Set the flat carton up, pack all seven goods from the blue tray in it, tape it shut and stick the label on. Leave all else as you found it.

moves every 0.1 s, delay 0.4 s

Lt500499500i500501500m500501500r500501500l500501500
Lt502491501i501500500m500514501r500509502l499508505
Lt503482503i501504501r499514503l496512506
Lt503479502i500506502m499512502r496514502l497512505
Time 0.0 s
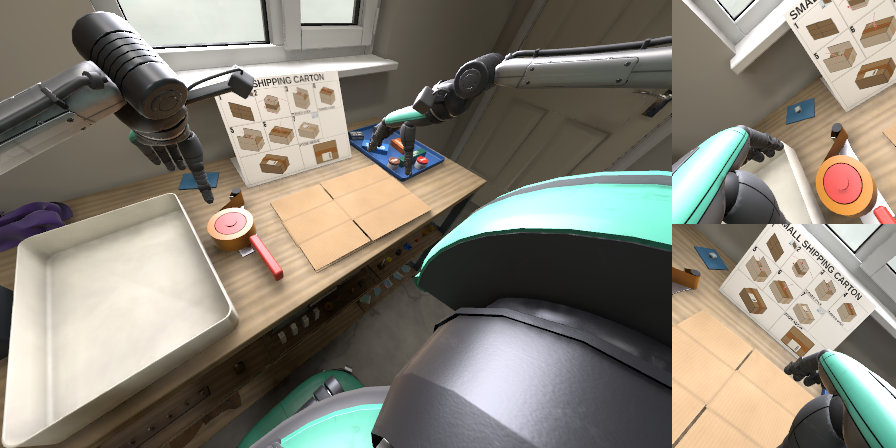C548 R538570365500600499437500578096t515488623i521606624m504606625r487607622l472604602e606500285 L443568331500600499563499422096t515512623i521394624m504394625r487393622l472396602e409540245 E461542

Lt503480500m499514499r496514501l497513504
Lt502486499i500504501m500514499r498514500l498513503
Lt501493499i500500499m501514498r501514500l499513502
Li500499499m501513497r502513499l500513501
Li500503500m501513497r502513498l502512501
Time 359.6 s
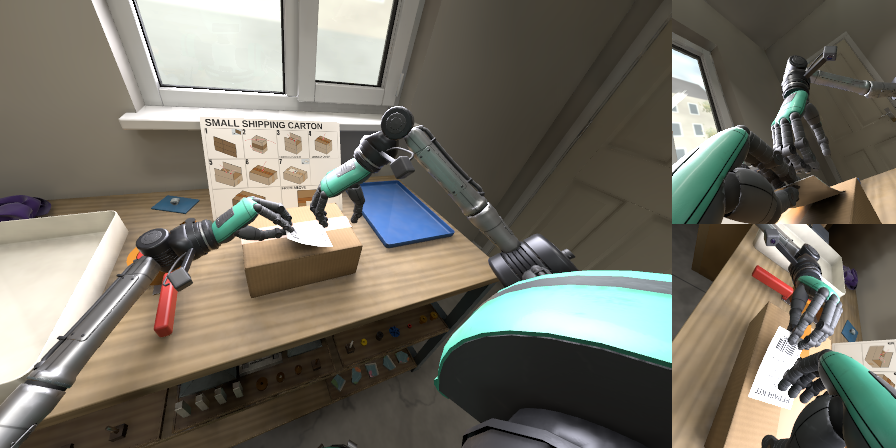C538 R510575346513599508402514490049t514515624i521579625m504579625r487580622l472582609e588562309 L483579341581548533463586465000t516460624i525452625m505448625r488454620l473451609e426582237 E464529

R493516497
R495510498
Lr501505498
Ri501505501
R501506500500500499500i501507501
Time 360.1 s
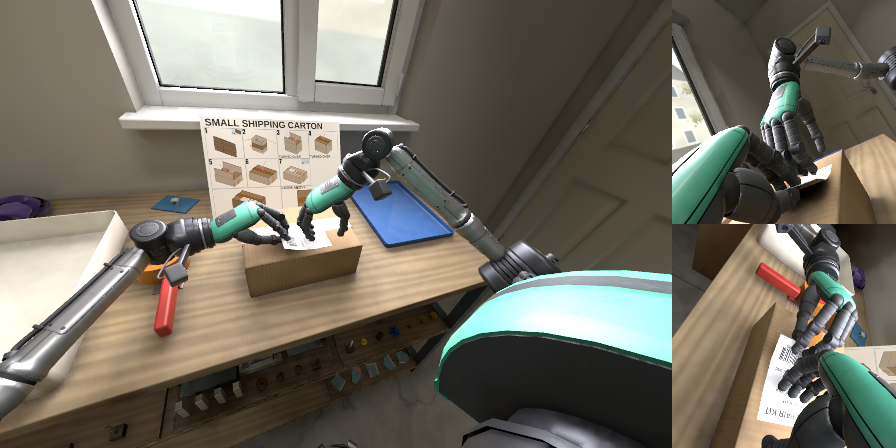C538 R503583344514599508402514489049t514515624i521579625m504579625r487580622l472582609e586566308 L481584340573561529451578461000t517461624i525452625m505448624r487452621l473451609e421578237 E464529

Ri501508502
Ri501509502 Lt505482493i495511495m499505498r502506497
Ri501510502 Lt504486495i496509496m500504498r501505498
Ri501511501 Lt501495499i500503499m500501500r500502499
Ri501512501 Lt501500500i504500500m500499500r500499500
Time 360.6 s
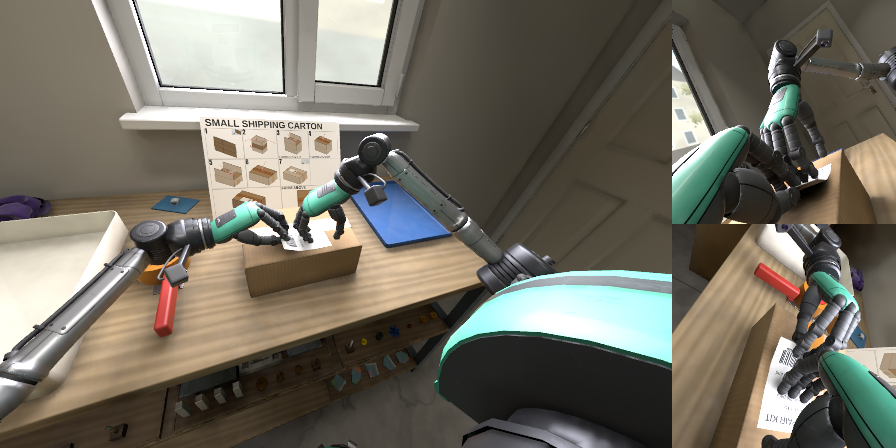C538 R502584344512599509401513489047t514515624i521574624m504579625r487580622l472582609e586567308 L481584340573561530450578461000t517462624i524452625m505449624r487452621l473451609e421578237 E464529

Lt500501500i503499500m500498500r500498500l500498500
Ri501513501 Lt500501499i502496500m501497499r500498500l500497500
Ri501514501 Lt500501499i502497500m501497500r500498500l500496500
Lt500505499i502492500m500494500r500493500l500494500
Ri501515500 Lt500507500i500489501m499492501r500487500l501490500
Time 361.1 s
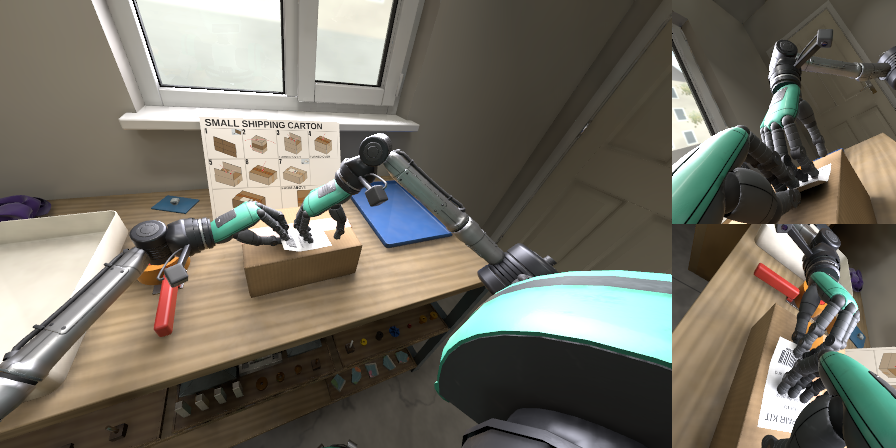C538 R502584344511599509401512489047t514515624i521575625m504579625r487580622l472582609e586567308 L481584340573562530450578461000t517464625i522452625m505449625r487451622l473451609e421578237 E464529

Ri502516500 Lt499507500i498490501r500490500l500490500
Lt499505500m499496501l499492500
Ri501516500 Lt499505500i498497500
Ri501516500 Li498499500
Ri501516500 Li498499500l500499500
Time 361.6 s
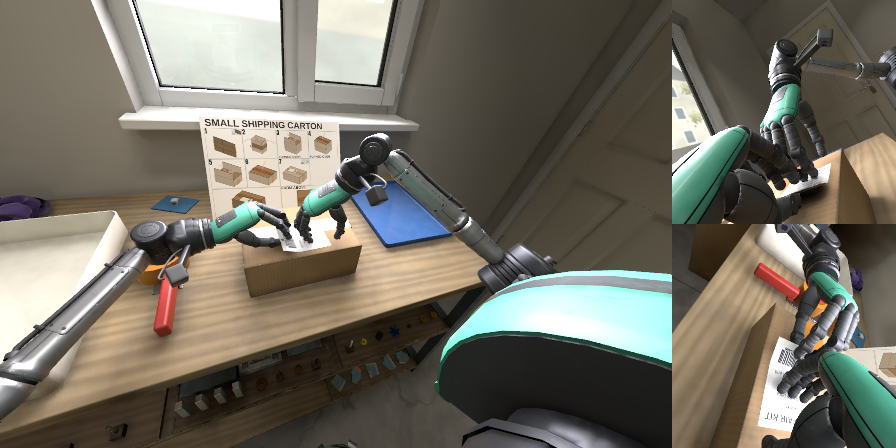C538 R502584344511599509401512489048t514515624i521576625m504579625r487580622l472582609e586567308 L481584340573562530450578461011t516469624i525444625m505441624r487442622l473443609e421578237 E464529

Ri501516500
Ri501517500
hold
L498500500t499503501
Ri501518500 L492500498
L485500496
L482500494
Ri500510500 L481497494t500503501
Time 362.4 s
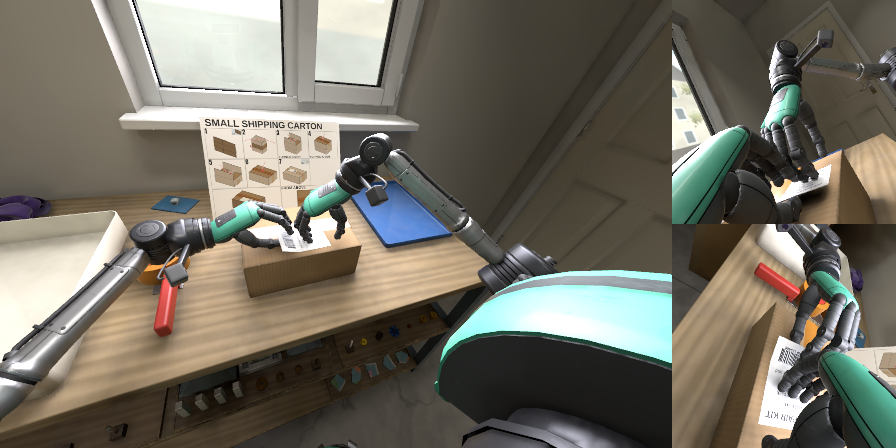C538 R502584344512599509401513489049t514515624i521578625m504579625r487580622l472582609e586567308 L481584340573561530451578461019t515472624i521437625m504438625r487437622l472435609e420578238 E464529

Ri500509500 L481487494500500499500
Ri500508500 L479476493501500498500t501499500
Ri500507500 L478470492501500497500t501495500
Ri500506500 L478469492501500496500e485490494
Ri500505500 L478470493
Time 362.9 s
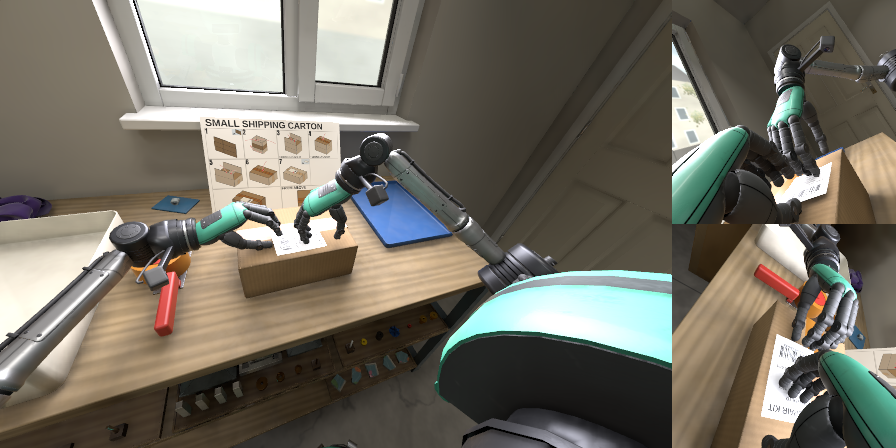C538 R502584344511599509401512489052t514515624i521585625m504579625r487580622l472582609e586567308 L475583338573562530451578461021t514473625i521437625m504438625r487437622l472435609e417578235 E464529

Ri500504500 L480473494501501497500
Ri500503500 L488483496
hold
Ri500502501
Ri500501501 L500501502
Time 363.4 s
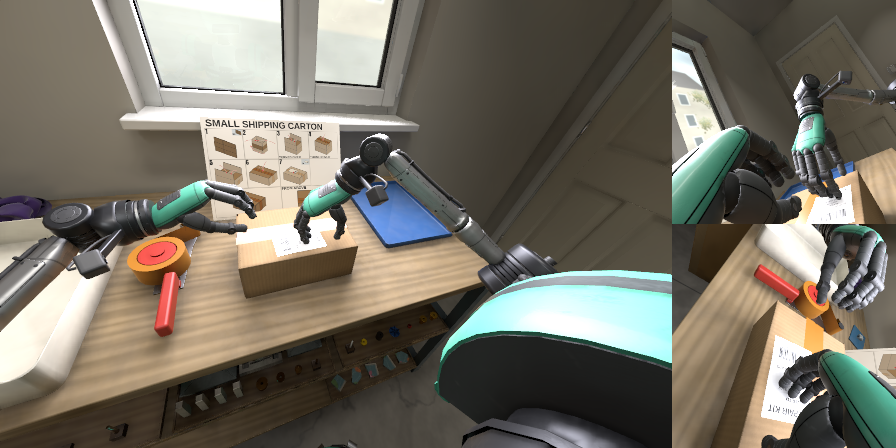C538 R502584344511599509401512489052t514515624i521584626m504579625r487580622l472582609e586567308 L463568333576558531454580462017t515470625i521437625m504438625r487437622l472435609e410574231 E464529

R502507501
R508505503i500500501
R514503506i500499500
R518502507i499495500
R516501506i499493499
R503500501i500494500
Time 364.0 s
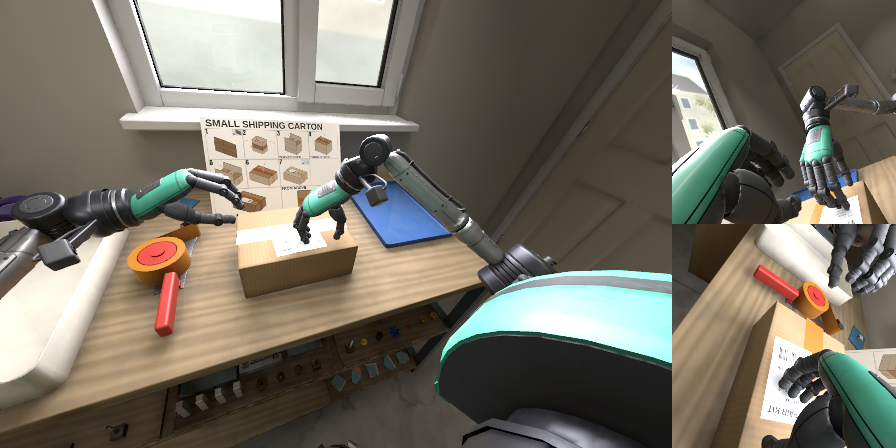C538 R502584344511599509401512489051t514515624i521583626m504579625r487580622l472582609e586567308 L460564332577556531456582463017t515469625i521437625m504438625r487437622l472435609e409573230 E464529

R489500496i500495500
R481501493i500498500
R480502492
R480503492i500501499
R480503492
